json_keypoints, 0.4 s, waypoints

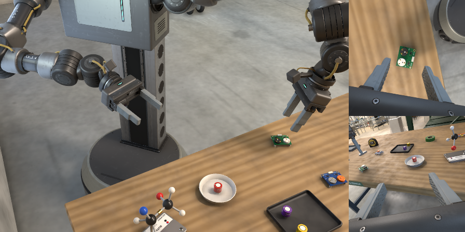R 445 299 113, 30 92 -26, 95 -31 0, 76. L 299 668 83, 12 -29 -95, -92 -38 0, 58. Camera 1085 610 640, -75 -27 -61, -35 94 1
{"right": {"points": [409.1, 188.8, 143.5, 399.0, 313.9, 112.4, 490.6, 284.4, 112.8]}, "left": {"points": [285.4, 702.1, 197.3, 263.5, 652.8, 83.3, 335.4, 682.6, 83.2]}}

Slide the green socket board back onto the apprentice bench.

{"right": {"points": [410.1, 189.1, 143.1, 399.8, 314.1, 111.6, 491.5, 284.9, 112.6]}, "left": {"points": [283.0, 710.1, 222.0, 261.5, 660.2, 108.1, 333.1, 690.6, 107.8]}}
